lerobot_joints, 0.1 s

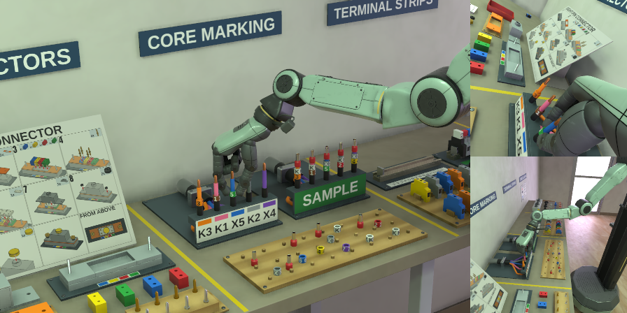R joints -11 35 55 28 -60 -43, 745 234 97, 1 7 -100, 68 73 5, 2, tips 20 42 149, 22 70 150, 9 54 76, -13 52 68. Torso joints 761. Base. Camera -478 1261 804, 71 -60 -37, -65 -76 -3
{"j1.pos": -10.9, "j2.pos": 35.1, "j3.pos": 55.0, "j4.pos": 28.1, "j5.pos": -60.1, "j6.pos": -43.0, "grip.pos": 1, "thumb_x.pos": 19.8, "thumb_y.pos": 41.5, "thumb_z.pos": 148.5, "index_x.pos": 21.8, "index_y.pos": 70.3, "index_z.pos": 149.7, "middle_x.pos": 8.5, "middle_y.pos": 54.4, "middle_z.pos": 75.9, "ring_x.pos": -13.4, "ring_y.pos": 52.0, "ring_z.pos": 67.7, "t1.pos": 761.1, "forward.pos": 0.0, "left.pos": 0.0, "turn_left.pos": 0.0}

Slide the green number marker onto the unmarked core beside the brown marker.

{"j1.pos": -10.9, "j2.pos": 35.1, "j3.pos": 55.1, "j4.pos": 28.1, "j5.pos": -60.1, "j6.pos": -43.0, "grip.pos": 2, "thumb_x.pos": 19.5, "thumb_y.pos": 40.7, "thumb_z.pos": 148.6, "index_x.pos": 21.5, "index_y.pos": 70.7, "index_z.pos": 149.5, "middle_x.pos": 8.5, "middle_y.pos": 53.9, "middle_z.pos": 76.1, "ring_x.pos": -13.3, "ring_y.pos": 52.1, "ring_z.pos": 67.7, "t1.pos": 761.0, "forward.pos": 0.0, "left.pos": 0.0, "turn_left.pos": 0.0}
